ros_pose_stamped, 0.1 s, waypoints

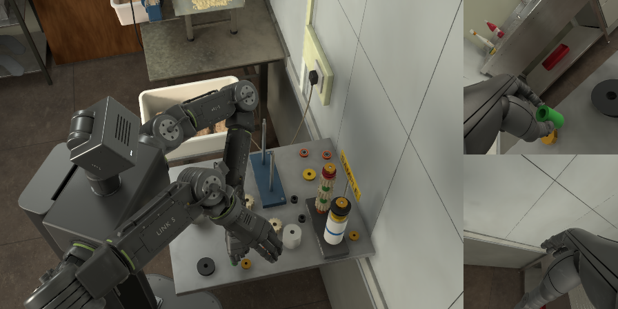R 411 -24 525, 0 0 -100, 100 0 0, 81, tips 13 -10 103, 18 89 104, 3 90 105, -11 90 102, -24 88 86. L 295 119 66, 5 -4 -100, -48 87 -6, 9, tips 12 -25 104, 13 -54 105, 6 -38 53, -9 -35 47, -18 -35 42. Base. Camera 570 -468 1476, -24 54 -81, 94 35 -4
right_pose: {position: {x: 0.4108, y: -0.0243, z: 0.5247}, orientation: {x: -0.707, y: -0.707, z: 0.002, w: 0.001}}
right_gripper: {position: 0.0806}
right_thumb: {thumb_x: 0.0125, thumb_y: -0.0103, thumb_z: 0.1033}
right_index: {index_x: 0.0178, index_y: 0.0890, index_z: 0.1043}
right_middle: {middle_x: 0.0033, middle_y: 0.0896, middle_z: 0.1053}
right_ring: {ring_x: -0.0106, ring_y: 0.0899, ring_z: 0.1022}
right_little: {little_x: -0.0237, little_y: 0.0878, little_z: 0.0858}
left_pose: {position: {x: 0.2954, y: 0.1186, z: 0.0657}, orientation: {x: -0.249, y: 0.968, z: -0.027, w: 0.018}}
left_gripper: {position: 0.0090}
left_thumb: {thumb_x: 0.0123, thumb_y: -0.0246, thumb_z: 0.1040}
left_index: {index_x: 0.0132, index_y: -0.0544, index_z: 0.1046}
left_middle: {middle_x: 0.0056, middle_y: -0.0379, middle_z: 0.0531}
left_ring: {ring_x: -0.0087, ring_y: -0.0351, ring_z: 0.0470}
left_little: {little_x: -0.0184, little_y: -0.0349, little_z: 0.0425}
base: {forward: 0.0000, left: 0.0000, turn_left: 0.000}

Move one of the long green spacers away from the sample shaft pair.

right_pose: {position: {x: 0.4101, y: -0.0235, z: 0.5249}, orientation: {x: -0.707, y: -0.707, z: 0.001, w: 0.001}}
left_pose: {position: {x: 0.2865, y: 0.1019, z: 0.0513}, orientation: {x: -0.247, y: 0.968, z: -0.028, w: 0.019}}
left_gripper: {position: 0.0000}
left_thumb: {thumb_x: 0.0154, thumb_y: -0.0386, thumb_z: 0.1000}
left_index: {index_x: 0.0147, index_y: -0.0419, index_z: 0.1004}
left_middle: {middle_x: 0.0056, middle_y: -0.0380, middle_z: 0.0530}
left_ring: {ring_x: -0.0079, ring_y: -0.0344, ring_z: 0.0478}
left_little: {little_x: -0.0177, little_y: -0.0341, little_z: 0.0441}
base: {forward: -0.0001, left: 0.0000, turn_left: 0.000}
